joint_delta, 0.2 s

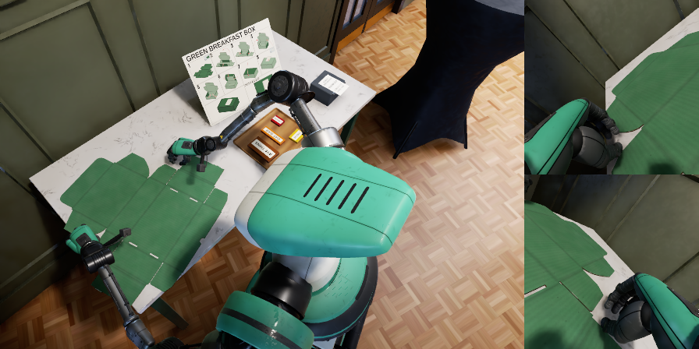R joints -61 139 29 96 -13 -24 136, 630 -223 800, 33 9 -94, 91 23 34, 13, tips 15 32 124, 21 60 125, 4 60 125, -12 61 122, -28 63 109. L joints 50 30 -42 76 31 -38 18, 706 170 800, 34 -8 -94, -91 24 -35, 12, tips 15 -33 125, 21 -60 126, 4 -60 125, -12 -61 122, -27 -63 109. Torso joints 214. Base. Camera 42 289 1864, 22 -49 -85, -89 -45 3

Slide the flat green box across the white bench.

R504501496509504494497505t501495501i500500500m500500500r500500500l500500500 L495505502507501500502505t500504501i500500500m500500501r500500500 B487512485
